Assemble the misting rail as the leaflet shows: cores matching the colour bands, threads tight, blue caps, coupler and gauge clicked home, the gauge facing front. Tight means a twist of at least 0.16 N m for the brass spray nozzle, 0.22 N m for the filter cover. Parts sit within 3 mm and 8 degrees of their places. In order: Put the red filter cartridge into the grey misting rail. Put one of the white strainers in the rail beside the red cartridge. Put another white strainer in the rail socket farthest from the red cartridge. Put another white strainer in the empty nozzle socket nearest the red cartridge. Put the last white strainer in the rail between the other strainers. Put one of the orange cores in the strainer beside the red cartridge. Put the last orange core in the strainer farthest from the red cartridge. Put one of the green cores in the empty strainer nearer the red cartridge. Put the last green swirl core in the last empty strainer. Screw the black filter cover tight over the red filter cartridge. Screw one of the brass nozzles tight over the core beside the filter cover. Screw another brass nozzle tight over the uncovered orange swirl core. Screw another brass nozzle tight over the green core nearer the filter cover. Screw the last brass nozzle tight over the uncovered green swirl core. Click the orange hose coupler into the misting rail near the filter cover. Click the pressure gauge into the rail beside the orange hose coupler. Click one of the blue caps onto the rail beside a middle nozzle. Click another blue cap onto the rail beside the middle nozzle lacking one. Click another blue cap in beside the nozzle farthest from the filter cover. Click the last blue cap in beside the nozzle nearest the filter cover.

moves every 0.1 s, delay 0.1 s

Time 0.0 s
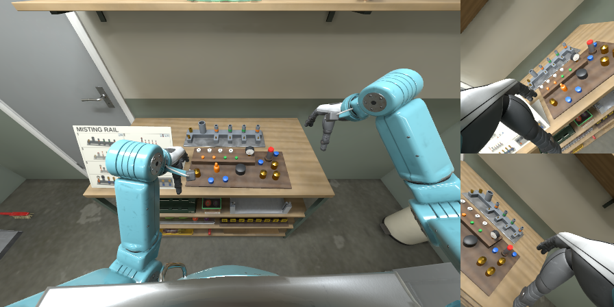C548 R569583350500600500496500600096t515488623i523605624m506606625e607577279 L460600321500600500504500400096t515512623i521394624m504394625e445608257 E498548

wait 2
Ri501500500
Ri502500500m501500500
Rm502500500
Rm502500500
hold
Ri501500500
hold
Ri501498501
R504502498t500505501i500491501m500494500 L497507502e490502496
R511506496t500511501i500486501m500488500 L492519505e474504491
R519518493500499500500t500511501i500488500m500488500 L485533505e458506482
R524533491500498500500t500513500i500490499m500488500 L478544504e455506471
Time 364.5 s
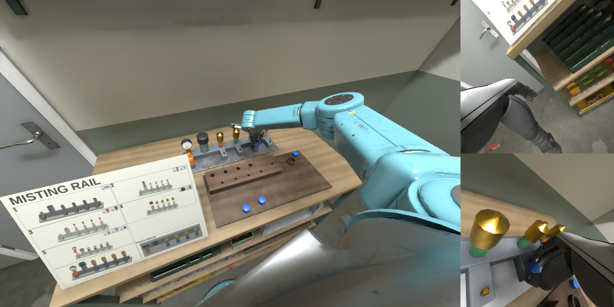C545 R531629399503600500558499582022t515527624i525563626m506564625e566550336 L399668204500600500550500413096t515512623i521394624m504394625e434571136 E470546

R500481498t500498500i500503500m500503500
R500479488t500494500i500508500m500507500
R500484475t500495500i499507500m500506500
R500490460t500497500
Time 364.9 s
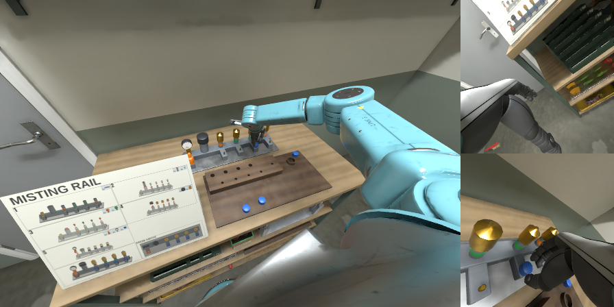C545 R531623397503600500558498581028t515525625i525567626m506568625e569546336 L399668205500600500550500413096t515512623i521394624m504394625e434571136 E470546

R499496449
R499500442499499501500e521496493
R499503441
R499505441499499501500
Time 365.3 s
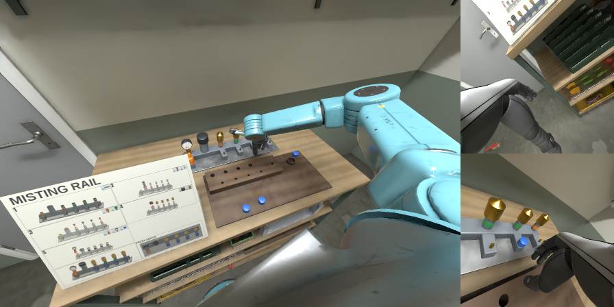C545 R530620375502600500557499582035t515522625i524572626m506572625e578544333 L399668204500600500550500413096t515512623i521394624m504394625e434571136 E470546

R499506441
R500507441499499500500
R499508441499499500500e498508500
R499510441499499500500e493510502
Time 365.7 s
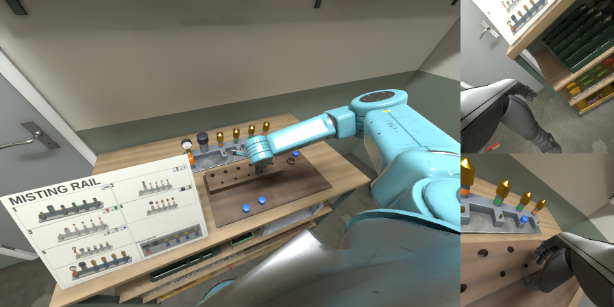C545 R530622350501600501556499583035t515522625i524572626m506572625e582546331 L399668204500600500550500413096t515512623i521394624m504394625e434571136 E470546

R499511443499499500500e488515503
R499512453499499500500e487518502
R499512466e487516502
R500510481e491510501
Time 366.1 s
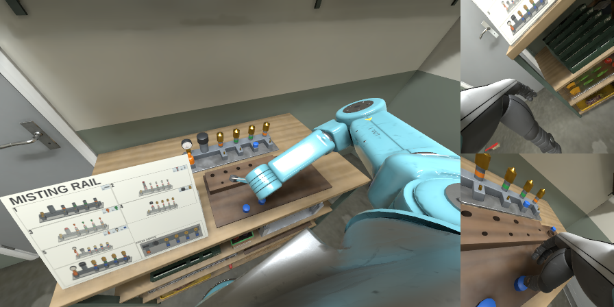C545 R530626331500600501555499584035t515522625i524572626m506572625e578552332 L399668205500600500550500413096t515512623i521394624m504394625e434571136 E470546

R500507493
R500504499
hold
hold
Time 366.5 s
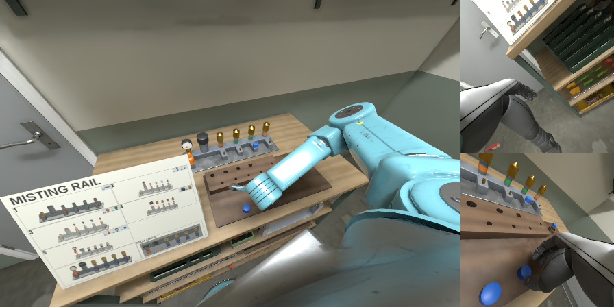C545 R530630326500600500555500584035t515522625i524572626m506572625e576555332 L399668205500600500550500413096t515512623i521394624m504394625e434571136 E470546

hold
R500506501
R500512501
R500516500
R499516500
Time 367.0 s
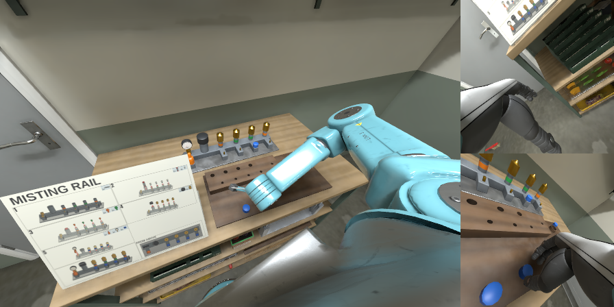C545 R530632326501600500555500584035t515522625i524572626m506572625e575556332 L399668205500600500550500413096t515512623i521394624m504394625e434571136 E470546

R499512500
R500508500
hold
hold
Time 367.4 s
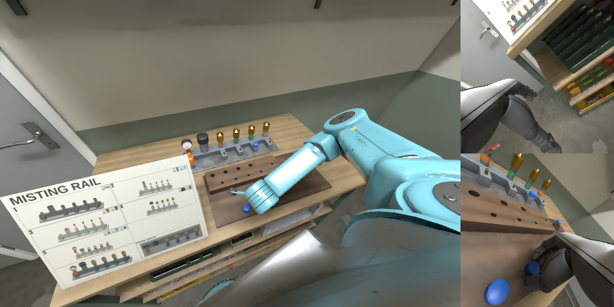C545 R530637326501600500555500584035t515522625i524572626m506572625e574559332 L399668205500600500550500413096t515512623i521394624m504394625e434571136 E470546

hold
Rt500507500i500494500m500495500
hold
Ri500494500m500495500
Rt500505500i500494500m500495500
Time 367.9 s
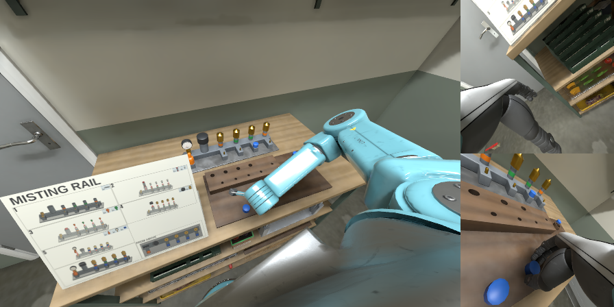C545 R530638326500600500555500584027t515526625i524568626m506569625e574559331 L399668205500600500550500413096t515512623i521394624m504394625e434571136 E470546

Rt500505500i500494500m500495500
Rt500499500i500499500m500495500
Rt501502499i499497499m500499499
R500499500t501509497i499495498m500498498
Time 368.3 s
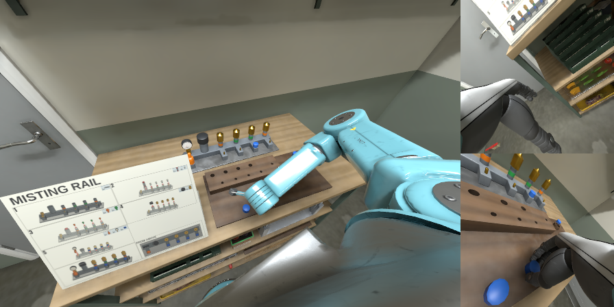C545 R530638326500600500555500584021t515528625i524565626m506565626e574559332 L399668205500600500550500413096t515512623i521394624m504394625e434571136 E470546

R499490504t502516496i499492498m500496498
R497479511t502518495i499491498m500494498e504485503
R492474527500501501500i498490497e504478504
R488476542500502500500e503478504
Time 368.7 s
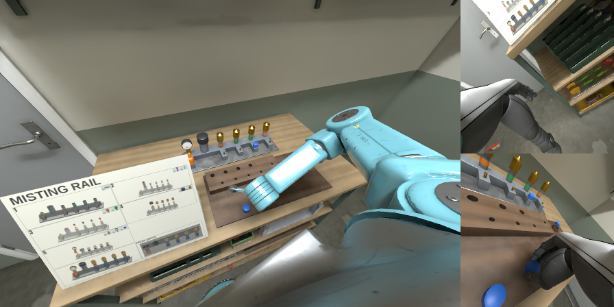C545 R529633328500600500555500584019t515530624i524564626m506564625e575556332 L399668205500600500550500413096t515512623i521394624m504394625e434571136 E470546

R486480551500502500500e499480504
R485484554500502500500
R484488555500502500500
R484491555500502500500
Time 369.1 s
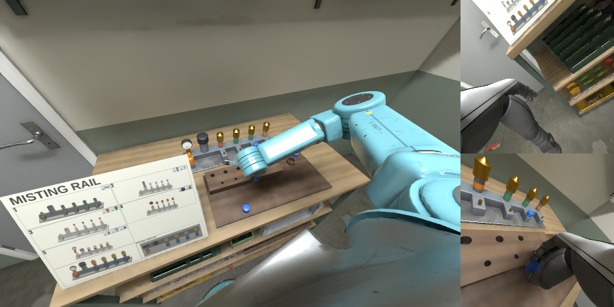C545 R523625348500600500557500582019t515530624i524564626m506564625e575548334 L399668205500600500550500413096t515512623i521394624m504394625e434571136 E470546

R485494556501502500500
R485495556501503500500e478496506
R484497556e471497507
R484499554501502500500e470500505
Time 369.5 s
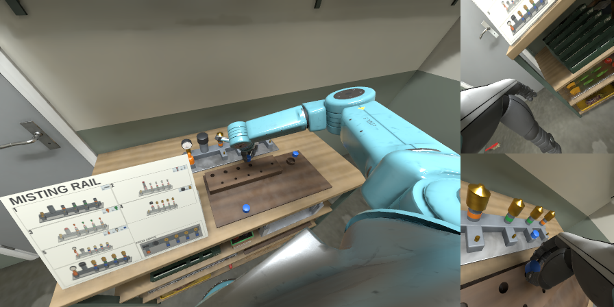C545 R517622371500600499560500580019t515530624i524564626m506564625e567546336 L399668204500600500550500413096t515512623i521394624m504394625e434571136 E470546

R487503545e472505503
R491506534e478506501
R495508518
R498507506
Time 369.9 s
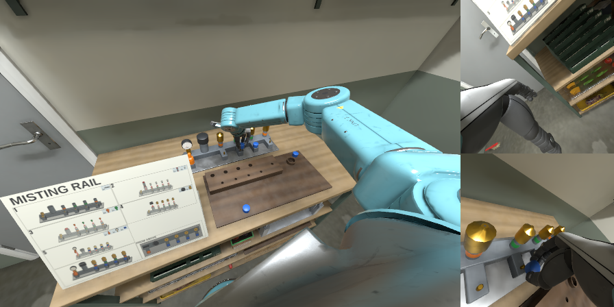C545 R511622390500600499562501579019t515530624i524564626m506564625e556547338 L399668205500600500550500413096t515512623i521394624m504394625e434571136 E470546

hold
hold
hold
hold
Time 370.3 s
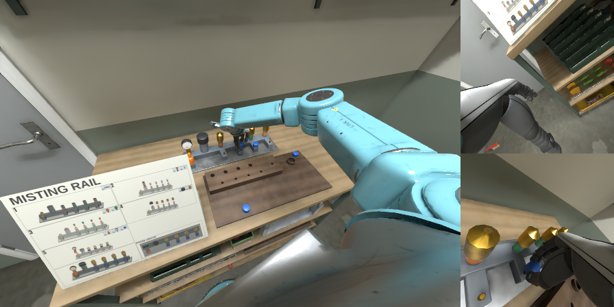C545 R511624392500600500562500579019t515530624i524564626m506564625e554548338 L399668205500600500550500413096t515512623i521394624m504394625e434571136 E470546

R500503499500500499500
R500506498500500498500
R500509499
R500509500
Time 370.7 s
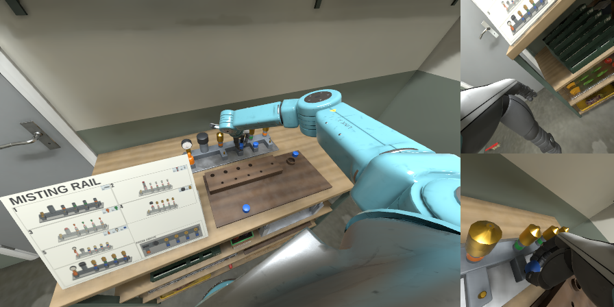C545 R511626391502600500561499579019t515530624i524564626m506564625e553549338 L399668204500600500550500413096t515512623i521394624m504394625e434571136 E470546

R500506500
hold
hold
R500504500t501518494i499489496m500493497
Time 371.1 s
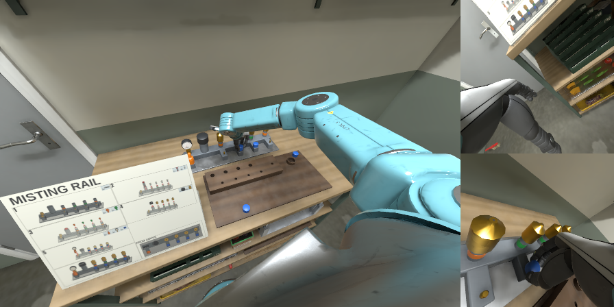C545 R511628391502600500562499579019t515530624i524564626m506564625e552551337 L399668204500600500550500413096t515512623i521394624m504394625e434571136 E470546

R500507500t501521493i498487496m499491496
R500506500
R500503500t502521493
R500505500t503521493
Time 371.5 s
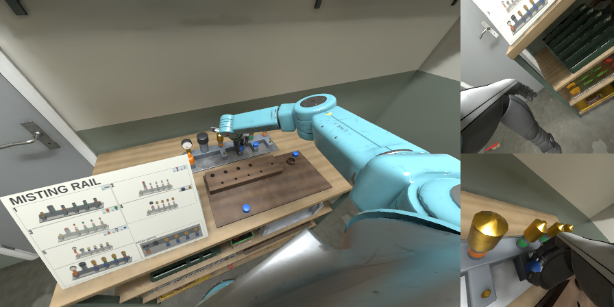C545 R511629392502600500562499579018t514530624i524564626m506563625e552552337 L399668205500600500550500413096t515512623i521394624m504394625e434571136 E470546

R501509500
R501509499
R501508499
R501503499
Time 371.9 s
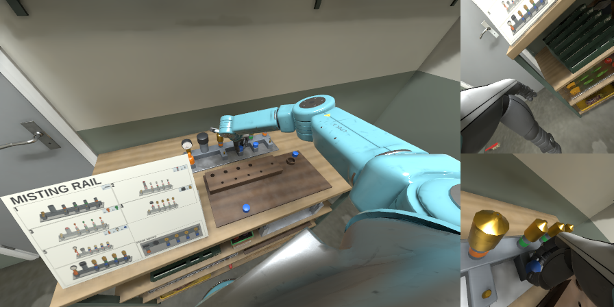C545 R510630392502600501562498579018t514530624i524564626m505563624e551552338 L399668205500600500550500413096t515512623i521394624m504394625e434571136 E470546

R501498499
R501497500
R501496500
hold
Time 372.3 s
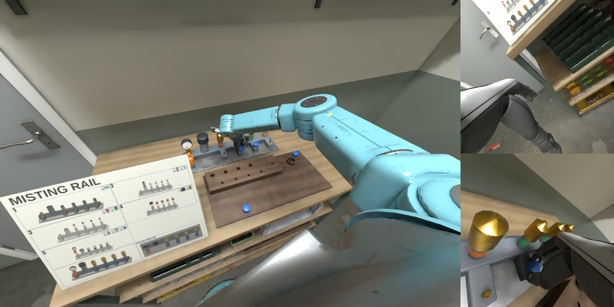C546 R511629391502600500561499579018t514530624i524564626m505563625e552552337 L399668204500600500550500413096t515512623i521394624m504394625e434571135 E470546

hold
R500498500t502516495i499490497m500494498
R500500500t501506498i500497499m500498499
Rt500499500i500501500m500501500
R500499500t500499500i499502500m500501500
R500490500t500498500i499502500m500502500
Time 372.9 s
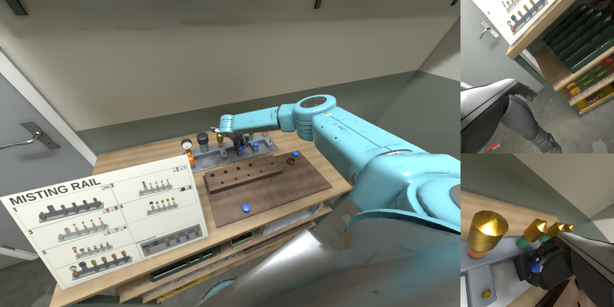C545 R511630392502600500562499579021t514528624i525565626m505564625e552552337 L399668204500600500550500413096t515512623i521394624m504394625e434571136 E470546

R501480498t500498500i500502500m500502500
R501474492500499500500t500495500i500506500m500506500e511483502
R501475482500498500500t501494500e516482501
R501478468500496500500t501496500m501505500e520485500
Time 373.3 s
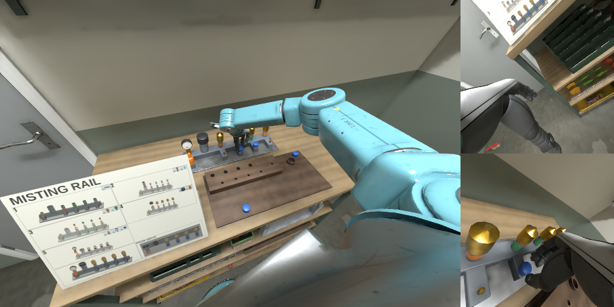C545 R511621389502600500561499579029t514525624i524570626m505568625e555548338 L399668205500600500550500413096t515512623i521394624m504394625e434571136 E470546

R502484455499495500500e524489498
R502489448499494500500i500500499e523494497
R502494446499493500500e518497497
R502498445499492500500e514499497
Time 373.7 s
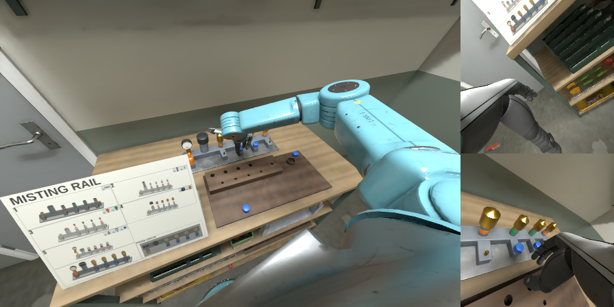C545 R511615373502600501555499583035t515522624i524572626m506572625e564543337 L399668205500600500550500413096t515512623i521394624m504394625e434571136 E470546

R502501445499492500500e509501498
R502504445499492500500e505504499
R502507445499492500500e499509499
R502510446499493500500e494512500
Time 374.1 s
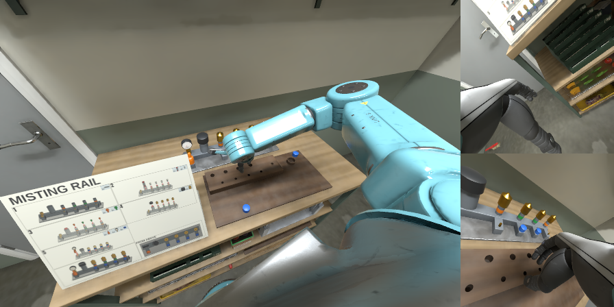C545 R513615348501600501544499590035t515522624i524572625m506572625e569543336 L399668204500600500550500413096t515512623i521394624m504394625e434571136 E470546

R502512447499493500500e489514501
R502516448499493500500e484519501
R501520452499494501500e482523500
R501523465499496500500
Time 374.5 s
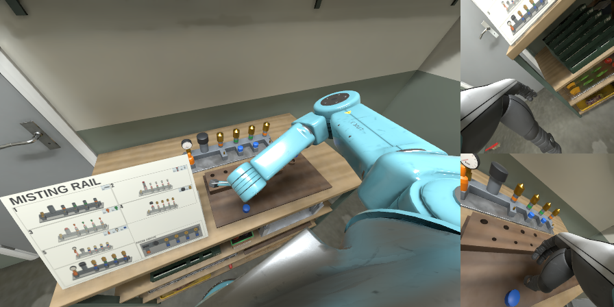C545 R514621325500600500534499594035t515522624i524572625m506572625e564550336 L399668205500600500550500413096t515512623i521394624m504394625e434571136 E470546

R501523479500497500500
R501517490
R501509497
R500504500
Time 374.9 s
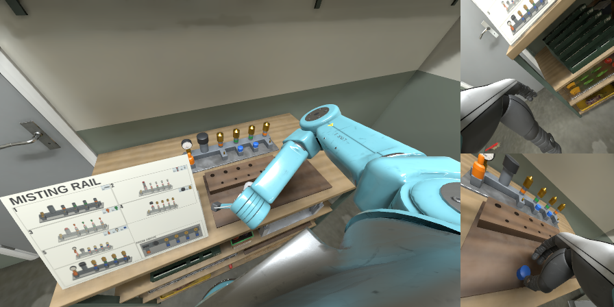C545 R514629317500600501531500595035t515522624i524572625m506572625e559558335 L399668204500600500550500413096t515512623i521394624m504394625e434571136 E470546

hold
hold
hold
R499505501
R499511501
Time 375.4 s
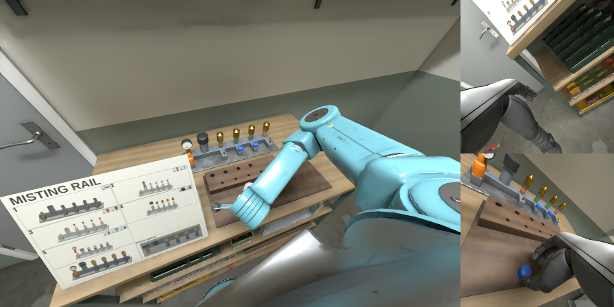C545 R514630317500600500531500595035t515522624i524572625m506572625e559559335 L399668205500600500550500413096t515512623i521394624m504394625e434571136 E470546

R499516501
R500516500
R500512500
R500508500e497501500
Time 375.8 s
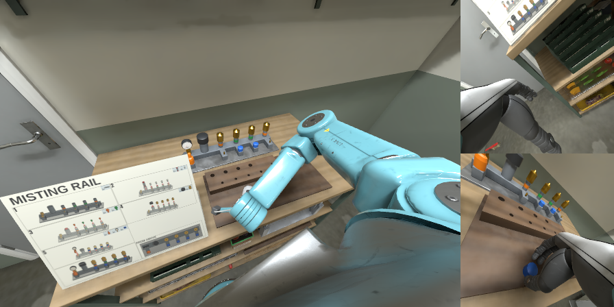C545 R514636318500600500531500595035t515522624i524572625m506572625e558562334 L399668205500600500550500413096t515512623i521394624m504394625e434571136 E470546

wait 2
R500500500
hold
Rt500503500i500498500m500498500
Rt500505500i500496500m500496500
R501500499m500496500
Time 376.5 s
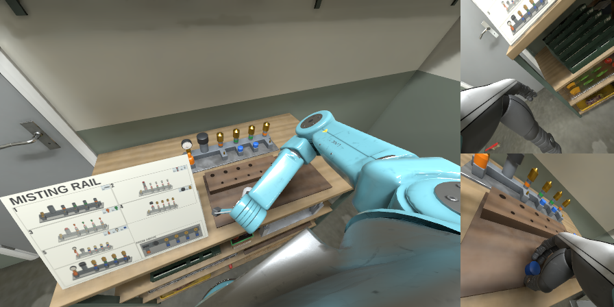C545 R513637318500600500531500595033t515523624i524571625m506571625e558562334 L399668205500600500550500413096t515512623i521394624m504394625e434571136 E470546

Rt500504500i500496500m500496500
Rt500504500i500496500m500496500
Rt500504500m500496500
Rt500504500i500496500m500496500
